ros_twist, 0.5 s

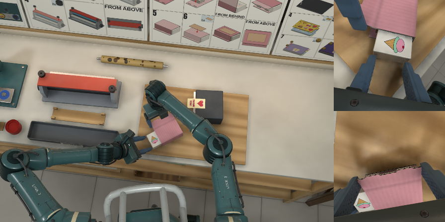R 528 -3 51, -17 -10 -98, 50 -87 0, 95. L 425 58 33, 37 -63 -68, -86 -51 1, 43. Base. Camera 46 -39 1496, 34 1 -94, 4 -100 0

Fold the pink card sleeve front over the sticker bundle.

right_twist: {linear: {x: 0.000, y: 0.000, z: 0.000}, angular: {x: 0.00, y: 0.00, z: 0.00}}
right_gripper: {position: 0.090}
left_twist: {linear: {x: 0.033, y: -0.058, z: -0.002}, angular: {x: 0.00, y: -0.01, z: 0.00}}
left_gripper: {position: 0.036}
cmd_vel: {linear: {x: 0.000, y: 0.000}, angular: {z: 0.000}}
